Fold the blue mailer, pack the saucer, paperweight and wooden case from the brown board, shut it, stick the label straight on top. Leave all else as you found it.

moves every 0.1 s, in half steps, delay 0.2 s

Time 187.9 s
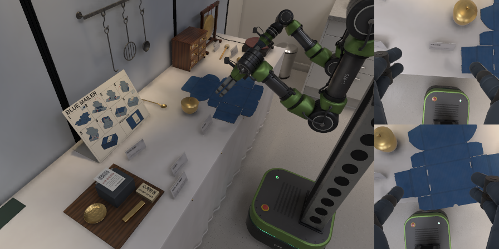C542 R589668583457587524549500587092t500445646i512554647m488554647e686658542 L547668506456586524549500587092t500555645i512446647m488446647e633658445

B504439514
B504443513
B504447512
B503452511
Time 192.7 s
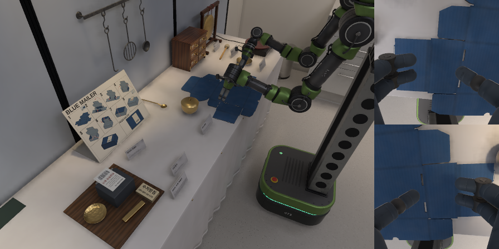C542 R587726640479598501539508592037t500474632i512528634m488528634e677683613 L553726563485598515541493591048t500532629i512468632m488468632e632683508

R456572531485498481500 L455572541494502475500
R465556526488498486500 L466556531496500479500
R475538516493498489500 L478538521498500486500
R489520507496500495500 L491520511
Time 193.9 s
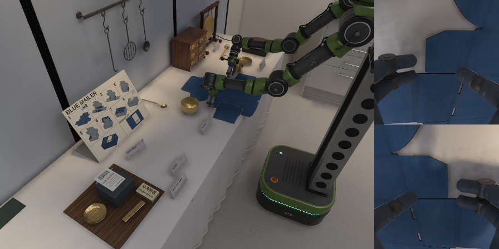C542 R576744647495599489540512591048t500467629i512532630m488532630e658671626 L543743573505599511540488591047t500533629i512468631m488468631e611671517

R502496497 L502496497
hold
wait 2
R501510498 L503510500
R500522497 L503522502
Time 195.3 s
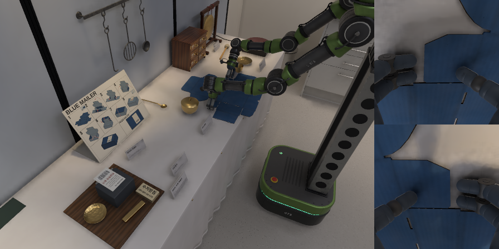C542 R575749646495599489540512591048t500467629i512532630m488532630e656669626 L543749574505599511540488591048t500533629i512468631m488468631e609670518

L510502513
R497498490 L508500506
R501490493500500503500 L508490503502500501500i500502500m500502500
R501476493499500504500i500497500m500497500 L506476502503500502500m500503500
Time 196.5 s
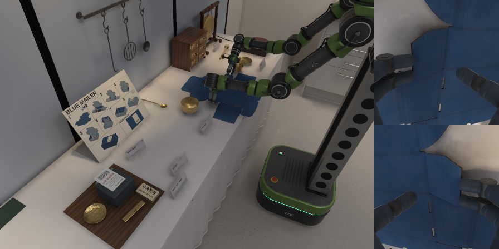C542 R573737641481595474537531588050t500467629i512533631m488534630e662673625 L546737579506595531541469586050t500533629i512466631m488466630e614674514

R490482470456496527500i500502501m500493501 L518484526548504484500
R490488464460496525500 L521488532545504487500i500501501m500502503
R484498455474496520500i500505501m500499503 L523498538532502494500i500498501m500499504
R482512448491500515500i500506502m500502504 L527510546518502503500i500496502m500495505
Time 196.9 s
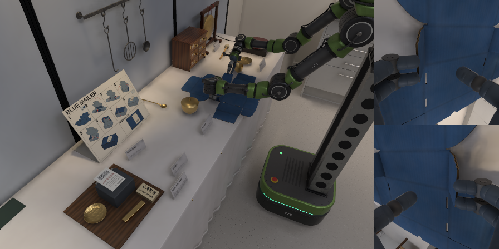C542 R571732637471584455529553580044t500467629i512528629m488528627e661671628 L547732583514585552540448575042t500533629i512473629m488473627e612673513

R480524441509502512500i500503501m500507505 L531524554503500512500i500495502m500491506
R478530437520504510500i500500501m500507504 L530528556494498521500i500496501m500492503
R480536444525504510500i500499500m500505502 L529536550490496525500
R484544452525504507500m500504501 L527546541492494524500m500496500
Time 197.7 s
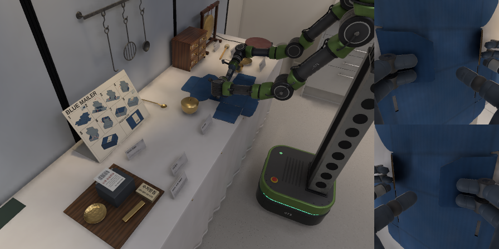C542 R565739621459582459522552583048t500467629i512532631m488532632e664676619 L555740598503582558546448572048t500533629i512469631m488467632e619676517

L503504500m500499500
Lm500499501
hold
Rm500503501
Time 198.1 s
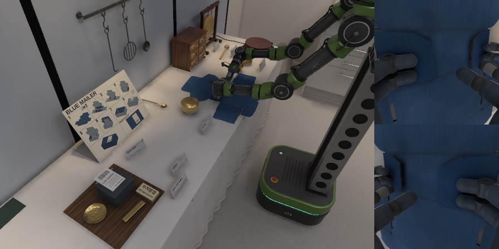C542 R565743621459583462523550584047t500467629i512532631m488531631e663676619 L555743599500583556547450573048t500533629i512469631m488468631e619676517

R501496498t500505500i500495500m500496501 L502494497
R502486501500500503500m500495500 L501480496502500501500
R504468505502500504500t500505500i500495500 L497456488499500504500m500499501
R507446511504502505500t500505500i500495500m500495500 L491426475495498509500
R512430517508502503500t500501500i500499500m500499500 L491412465489496511500
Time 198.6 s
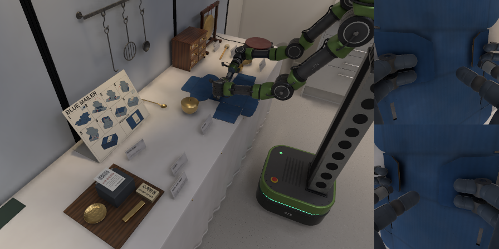C542 R565741621459583462522549584038t500472629i512527631m488527630e665677618 L554740598500583556547451573048t500533629i512469631m488467631e620677516

R516424525514504498500t500505498i500496499m500496499 L494416465484492511500m500501500
R514430531518506493500t500511495i500492497m500492497 L511436466484488505500m500501499
R511448531520506487500t500515492i500488495m500489496 L534462469484478498500
R508468529523506480500t500511495m500491497 L563480468486468492500
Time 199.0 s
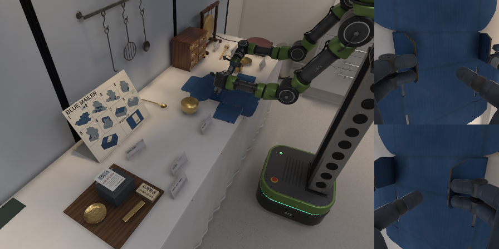C542 R566731624458585467523545586031t500476628i512524630m488524630e669679617 L553728593494586550548458577048t500533629i512469631m488467631e625680514

R503484525528508471500t500493505i500504503m500504503 L590490466484458488500
R500496526533508464500i500507504 L608494462484454485500
R499504524535508461500 L617494459483450482500
R499508527536508460500i500503501 L620494459483448482500
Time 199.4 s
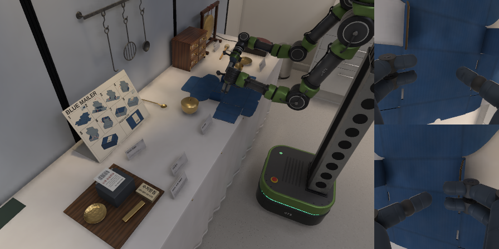C542 R567726630467593481531529590018t500483627i512518629m488518629e669679616 L563725588489591540530464588047t500533629i512469631m488468631e637685509

R499512524536508460500m500501500 L620496459483448482500
R498516522533508464500 L619496461483448482500
R499526517524506473500 L617496459483448482500
R501536511515504484500 L617496459485450483500
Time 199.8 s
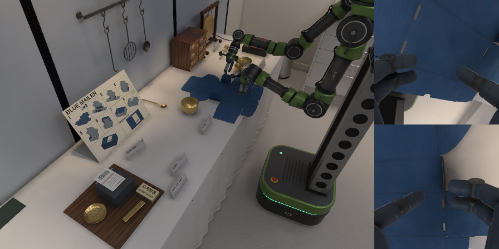C542 R567729635492600505540499592028t500477630i512522631m488522631e659674616 L586724580489596526495473596047t500533629i512469631m488468631e660689496

R502546507 L615496460485450483500
R502548501 L601496464487456485500
R501542498501500498500 L579498473489464489500
R501530498 L551498484493478492500
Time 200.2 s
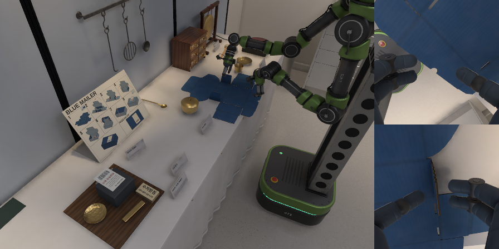C542 R568735637499599511541490591028t500477630i512522631m488522631e656672616 L603724574492598516469482593047t500533629i512469631m488468631e669688487

L527500491496488495500
hold
hold
hold
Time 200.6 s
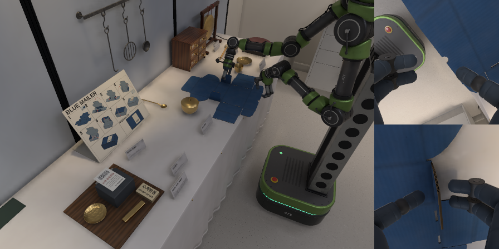C542 R567740637500599512541489591028t500477630i512522631m488522631e655672616 L611724571495599511456487589047t500533629i512469631m488468631e672687481

hold
hold
hold
R500498500 L500500500
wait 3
Rt500505500i500496500m500496500
Ri500495500m500495500
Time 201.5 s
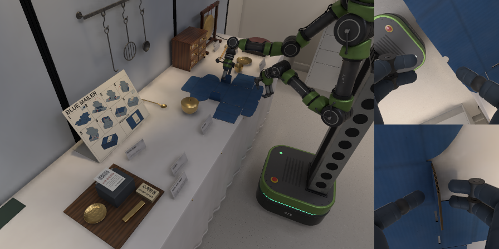C542 R567740637500599512541490591028t500477630i512522631m488522631e655672616 L611724572495599511456488589047t500533629i512469631m488468631e671687481

Rt500505500i500495500m500495500
Rt500505500i500495500m500495500
Rt500505500i500495500m500495500
Rt500505500i500495500m500495500
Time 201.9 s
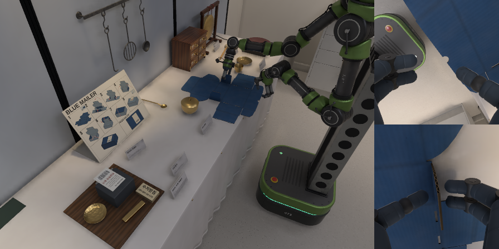C542 R567740637500599512541490591017t500483630i512517631m488517631e655671616 L611724572495599511456488589047t500533629i512469631m488468631e672687481

Rt500505500i500495500m500495500
Rt500505500i500495500m500495500
Rt500505500i500495500m500495500
Rt500505500i500495500m500495500
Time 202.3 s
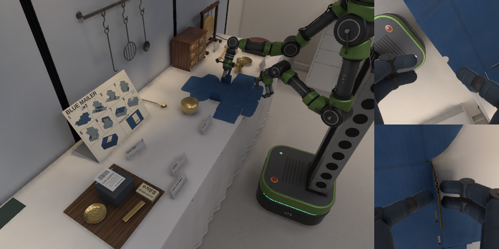C542 R567740637500599512541490591006t500488630i512512631m488512631e655671616 L611724572495599511456488589047t500533629i512469631m488468631e672687481

Rt500505500i500495500m500495500
Rt500502498i500499499m500499499
Rt500504496i500497497m500497497
Rt500507494i500495496m500495496
hold
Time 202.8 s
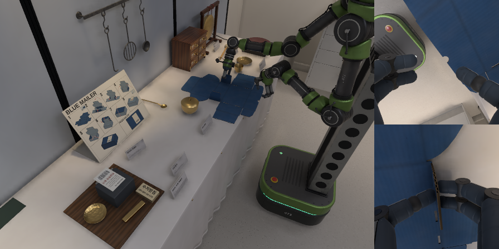C542 R567740637500599512541490591000t500492630i512508631m488508631e655672616 L611724571495599511456488589047t500533629i512469631m488468631e672687481

Ri500494497
R501498498
R499498492
R495498484
R490498477
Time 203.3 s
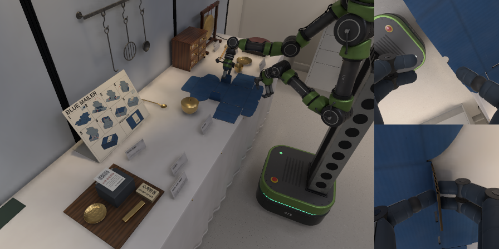C542 R567740637500599512541490591000t500492629i512508630m488508630e655672616 L611724572495599511456488589047t500533629i512469631m488468631e671687481

R490498477
R493498482
hold
hold
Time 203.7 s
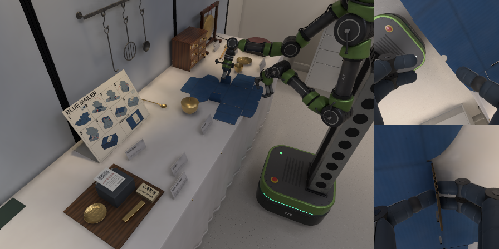C542 R566740634500599512541490591000t500492629i512508630m488508630e654671615 L611724572495599511456488589047t500533629i512469631m488468631e671687481

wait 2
Rt500503498i500497499m500497499
R501496498t500499500i500499500m500499500
R501494498t500499500i500501500m500501500
Rt500498500i500503500m500503500
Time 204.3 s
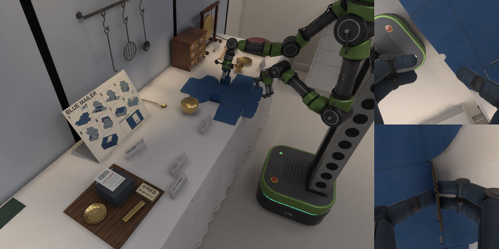C542 R565740633500599512541490591000t500491629i512508630m488508630e654671614 L611724572495599511456488589047t500533629i512469631m488468631e671687481

R503494500t500497500i500504500m500504500
R502492501t500492500i500508500m500508500
R502486501t500484500i500515500m500515500
R502476501t500478503i500520503m500521504
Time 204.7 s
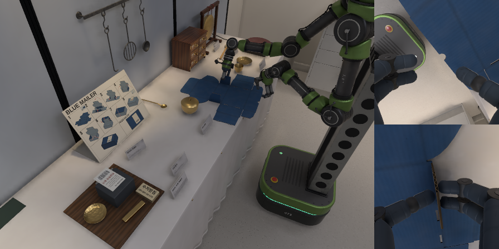C542 R565739633500599512541490591008t500487629i512512631m488513631e654671614 L611724571495599511456488589047t500533629i512469631m488468631e671687481

R503456500500498500500t500475513i500526514m500526514
R503438500t500474515i500523514m500526515
R506432495500496500500t500481510i500522510m500518509
R510436487500496503500t500488504i500514504m500512503
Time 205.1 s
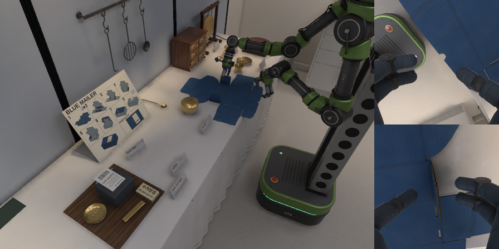C542 R565733633500599512540490591066t500458641i512540643m488542643e654672614 L611724572495599511456488589047t500533629i512469631m488468631e671687481

R519452472499498504500t500493502
R529466456498498509500t500496501
R538476438499500512500m500502500
R546480424499498514500
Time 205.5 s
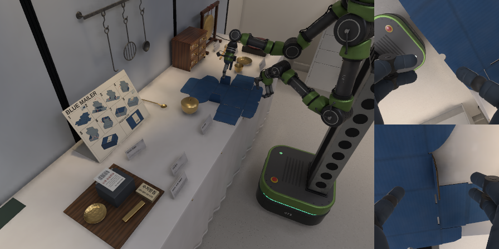C542 R567725630497599511539490592090t500445645i512553647m488553646e656673613 L611724572495599511456488589047t500533629i512469631m488468631e671687481

R548484418498500516500
R547488420498498516500
R543502432497500513500
R532518446497500510500
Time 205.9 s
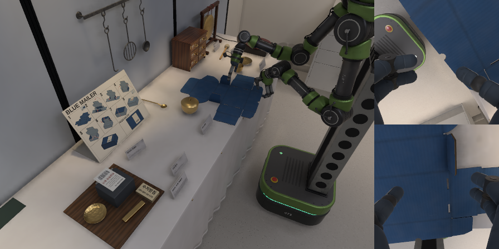C542 R575721617488599510539495592092t500445646i512554647m488554646e671682606 L611724571495599511456488589047t500533629i512469631m488468631e671687481

R523540464498500506500
R513560477
R509580489
R505588494 L501502498
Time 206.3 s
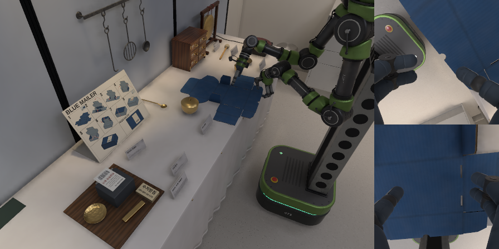C542 R579727609483598509539498592092t500445646i512554647m488554646e679685602 L611724571495599511456488589047t500533629i512469631m488468631e671687481

R504582498 L502516497
R503568500 L502536494
R503552500 L502568491500498500500
R503542500 L500590487500496500500
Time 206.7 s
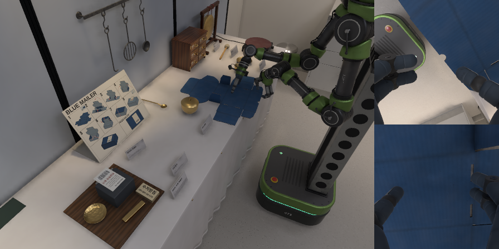C542 R580739609484598509539498592092t500445646i512554647m488554646e680685602 L611725571495599511456488589047t500533629i512469631m488468631e672687481

R501532498 L501590486
R500526500 L501570488
R502524501 L501542493
R502524501m500499501 L500520497500498500500
